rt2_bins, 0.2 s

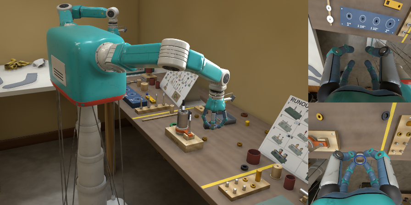R 339 -541 185, 1 1 -100, -78 -63 -1, 28, tips 0 -20 123, 21 0 123, 0 22 123, -21 0 123. L 351 396 324, 0 0 -100, 73 -68 0, 40, tips 0 27 123, 27 0 123, 0 -26 123, -27 0 123. Base. Camera -549 -1395 771, 52 76 -38, 83 -55 3

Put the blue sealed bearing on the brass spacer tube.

0 131 164 143 129 128 126 228 128 128 128 128 128 128 128 128 128 128 128 128 128 128 128 128 128 128 174 128 128 128 128 128 128 128 128 128 128 128 128 128 128 128
